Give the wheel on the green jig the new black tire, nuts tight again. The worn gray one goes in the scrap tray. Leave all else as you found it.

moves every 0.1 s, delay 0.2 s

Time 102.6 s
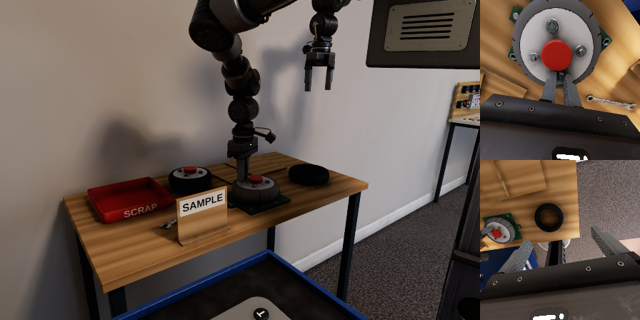C518 R572523536500600500576500564110e622430560 L503588474500600500443500418014e487479430

L500500498500439500500
L500500498500439500500
L500500499500442500500
L500500499500461500500
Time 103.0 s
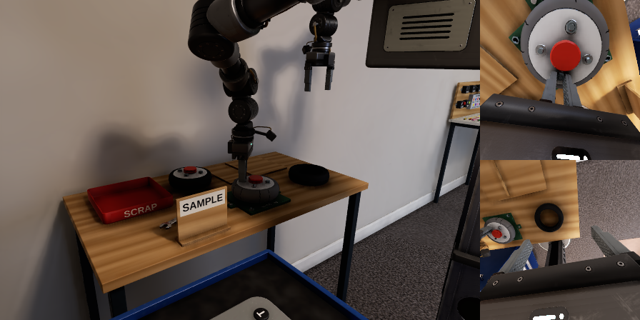C518 R572523536500600500576500564110e622430560 L503588474500600500482500402014e486484426

hold
hold
L500500500500500500500
hold
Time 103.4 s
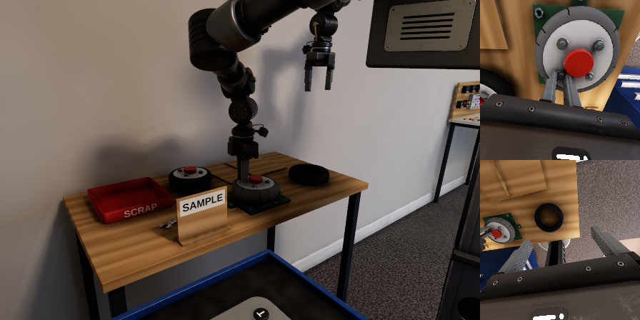C518 R572523536500600500576500564110e622430560 L503588474500600500545500410014e486489423

L500500500500512500510
L500500501500534500505e500488507
L500500501500553500500
L500499502500561500500
L501499501500562500500
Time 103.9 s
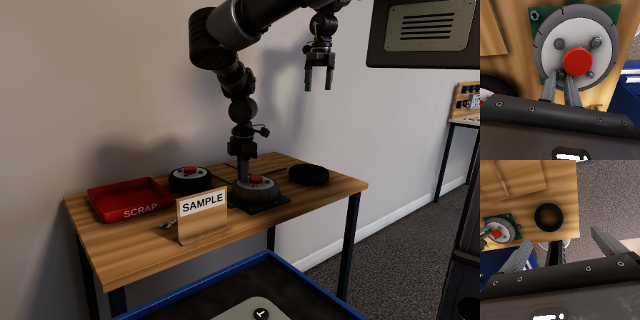C518 R572523536500600500576500564110e622430560 L503588474500600500529500404023e486488424

L501499501501562500500e502481510
L500500500501537500491
L499500499500493500500
L499500499500456500500
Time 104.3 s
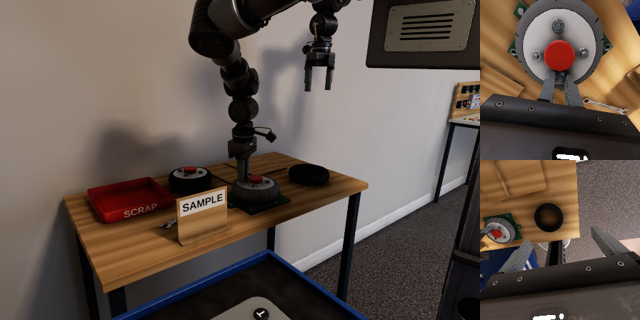C518 R572523536500600500576500564110e622430560 L503588474500600500450500414019e486481429

L499500499500440500500
L500500499500437500496
L500500498500438500505e499516491
L501500499500464500510
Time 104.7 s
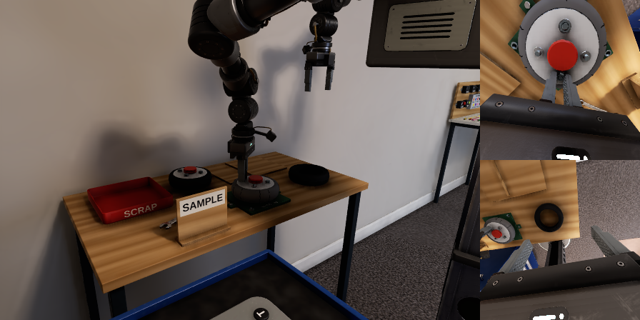C518 R572523536500600500576500564110e622430560 L503588474500600500481500402014e486484427

L500500500500507500506
L500500501500544500500
L500500501500559500500
L501500501500562500500
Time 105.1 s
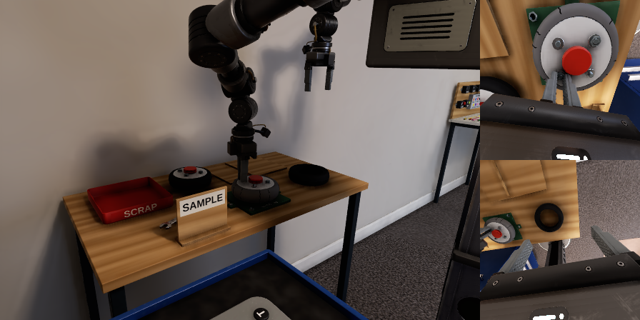C518 R572523536500600500576500564110e622430560 L503587474500600500533500406013e485487424

L501500501500562500500e504480514
L501500501500538500491
L500499500500493500500
L500499499500456500500
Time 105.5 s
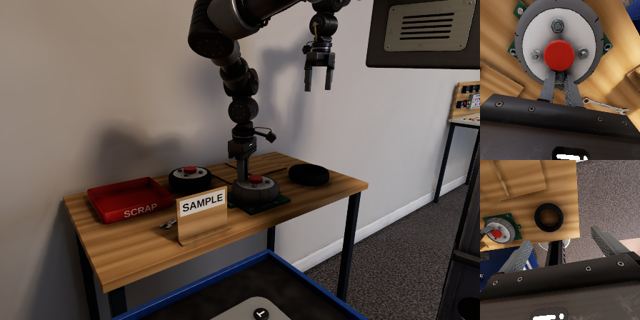C518 R572523536500600500576500564110e622430560 L503588474500600500450500414019e486481429

L499499498500440500500
L500499498500438500497
L500500498500438500500
L501500499500463500506
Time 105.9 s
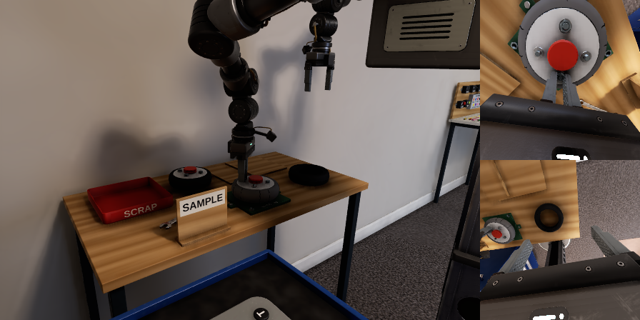C518 R572524536500600500576500564110e622430560 L503588474500600500481500402013e486483427

L500500500500506500500
L500500501500544500500e500486507
L500499501500560500500
L501500501500561500500
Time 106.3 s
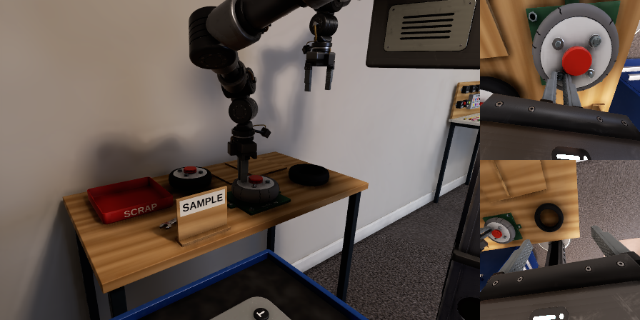C518 R572523536500600500576500564110e622430560 L503588474500600500528500404016e486488424

L501500501500561500500
L500500501500537500491
L499499500500494500500e500499500
L500499499500457500500
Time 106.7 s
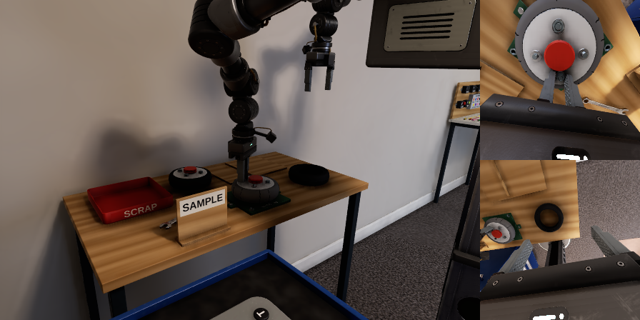C518 R572524536500600500576500564110e622430560 L503588474500600500451500413019e486481428

L500500498500441500500
L500500498500438500500
L500500498500438500500
L500500499500462500506
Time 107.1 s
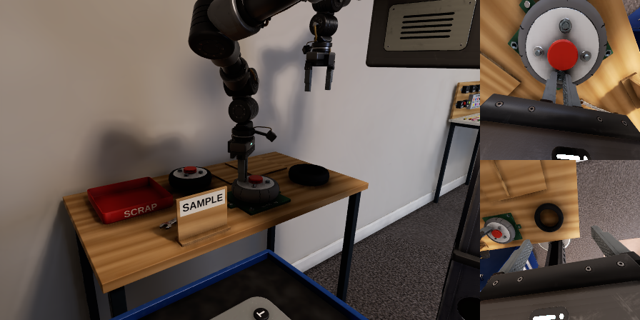C518 R572523536500600500576500564110e622429560 L503587474500600500481500402013e486484427

L500500500500506500500e499495501
L500500501500543500500
L500500502500559500500
L501500501500562500500
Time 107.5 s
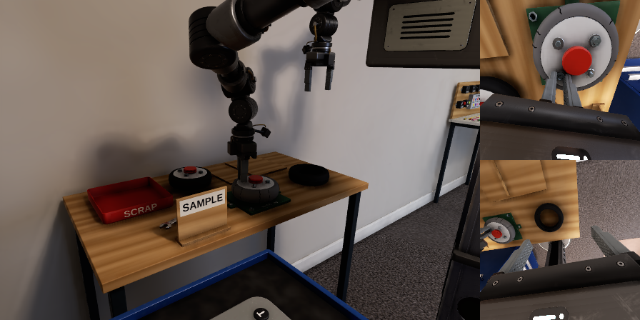C518 R572523536500600500576500564110e622430560 L503588474500600500528500404019e486487424

L501500501500563500500
L501500500500537500491
L500500499500493500500
L500500499500456500500e498509493
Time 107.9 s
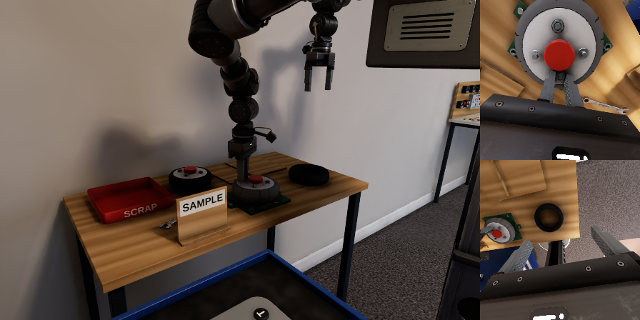C518 R572523536500600500576500564110e622430560 L503588474500600500450500414019e486481428

L499500499500441500500
L499500498500438500500
L500500498500438500500
L500500499500451500500
